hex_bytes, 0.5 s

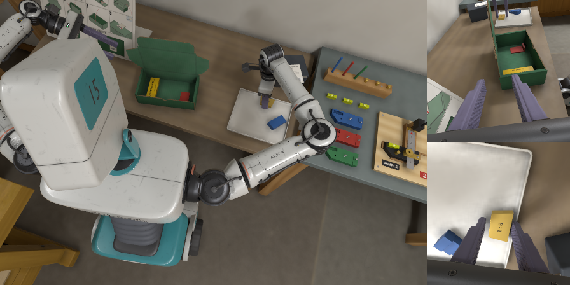R 260 903 540, 17 98 -5, 32 -1 95, 45. L -341 781 667, 86 50 -11, -13 1 -99, 46. Base. Camera 929, 4 93 36, 100 -5 0

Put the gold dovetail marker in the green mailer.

8027FC80C7FC81680AB71800800800800800800A3D800800800
